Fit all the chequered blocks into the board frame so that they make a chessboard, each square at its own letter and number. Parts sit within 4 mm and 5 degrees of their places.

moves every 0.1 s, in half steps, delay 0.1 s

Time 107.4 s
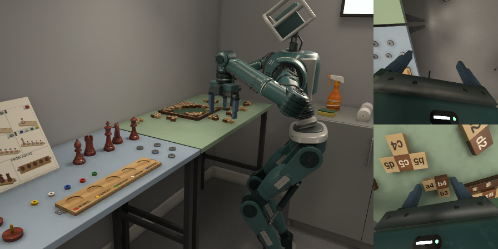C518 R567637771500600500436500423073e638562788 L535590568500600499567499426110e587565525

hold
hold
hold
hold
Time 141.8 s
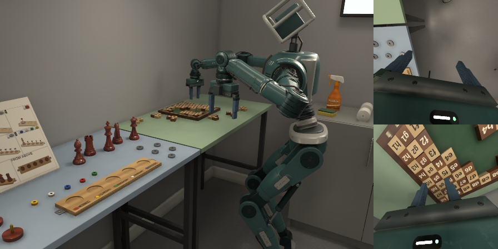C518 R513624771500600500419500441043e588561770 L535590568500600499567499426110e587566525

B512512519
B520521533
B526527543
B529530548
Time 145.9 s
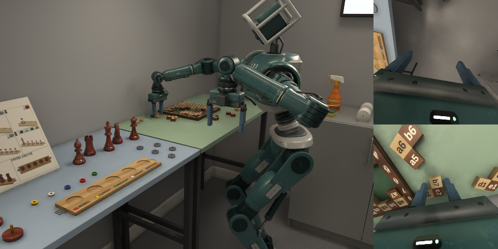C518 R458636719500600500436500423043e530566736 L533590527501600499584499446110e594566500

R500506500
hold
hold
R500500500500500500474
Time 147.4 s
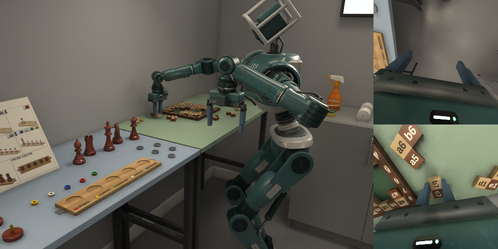C518 R459635720500600500434500424028e531566736 L533590527501600499584499446110e594566500

R529462538500556500500
R539468551500574500500
R542476559500584500500
R545488562500588500500
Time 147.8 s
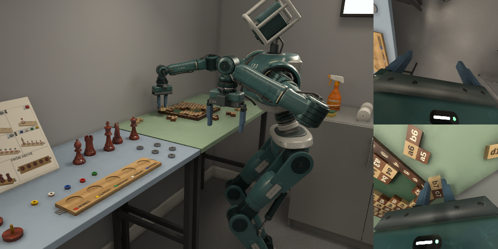C518 R466627729500600500408500461028e537562744 L533590527501600500584499446110e594566500

R546496561500590500500
R546502561498588499500
R540506554498578499500
R535508545500568500500e535496526
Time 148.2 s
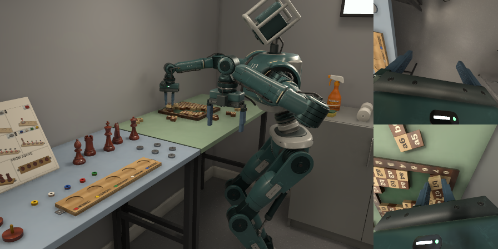C518 R475626742500600499403500526028e548562754 L533590528501600500584499446110e594566500

R524506532501548498500e526494515
R513506516500526500500
R506508507
R501508503500502500500
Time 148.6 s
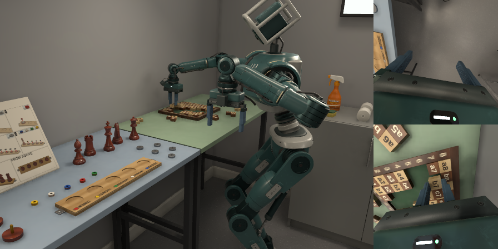C518 R480628748500600500416500554028e554561758 L533590527501600499584499446110e594566500

R500506500
R500506500
hold
hold
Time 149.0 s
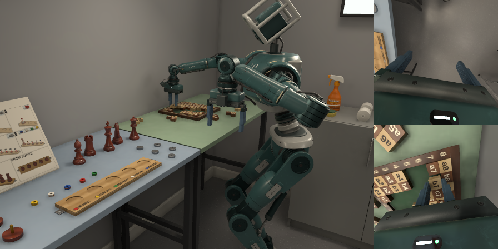C518 R480629748500600499416500554028e554562758 L533590527501600499584499446110e594566500

hold
R498500499
R499502497
R499506497
R500506500
R500504500
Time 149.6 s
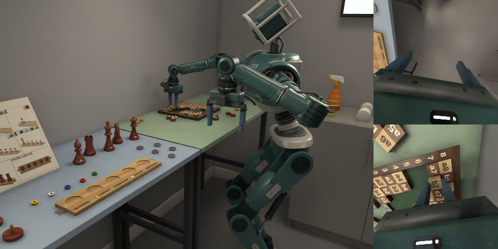C518 R480630748500600499416500554028e553562758 L533590527501600499584499446110e594566500

R500504500
R500504500
R500504500
R500504500
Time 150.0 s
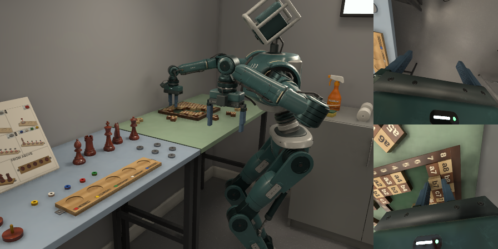C518 R480631748500600499416500554028e553562758 L533590527501600499584499446110e594566500

R499506502
R498508504
R499508502
R500506500
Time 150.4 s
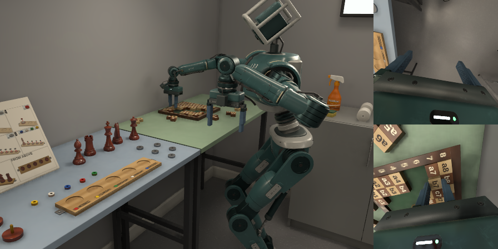C518 R480632748500600499416500554028e553563757 L533590527501600499584499446110e594566500

R500506500
hold
R500502500
R500502500500500500510
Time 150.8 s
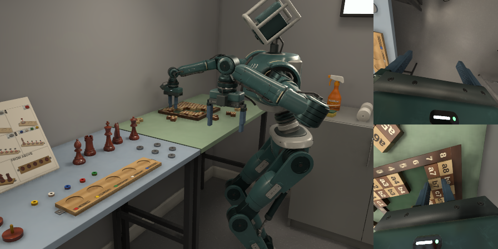C518 R480633748500600499416500554028e553563757 L533590528501600499584499446110e594566500

R500500500500500500506
hold
hold
hold
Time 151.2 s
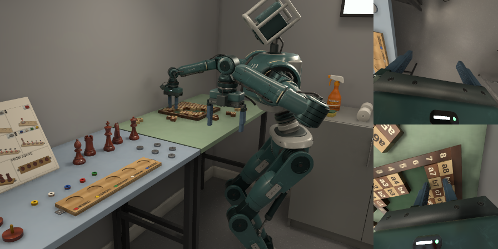C518 R480633748500600499416500554034e553563757 L533590527501600499584499446110e594566500

hold
R500486500 L494518504500498500460
R504472502500498500500 L489540511500496500460
R517460501501492498500 L482564516500494500460
R533454499501484498500 L474580521500492500460
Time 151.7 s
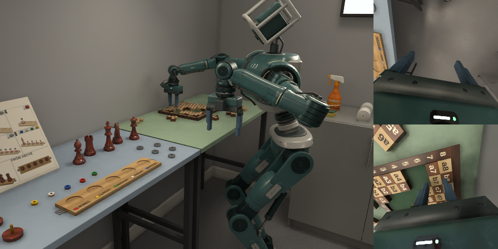C518 R480629748500600500415500553034e554562758 L531596529501600499585499448095e594566500

R557448498500474500500 L469588526500490500460
R580448497500464500500 L471586527501490503462
R592448498500458500500 L474580526501490503500
R594450498500456500500 L476568520502492501500
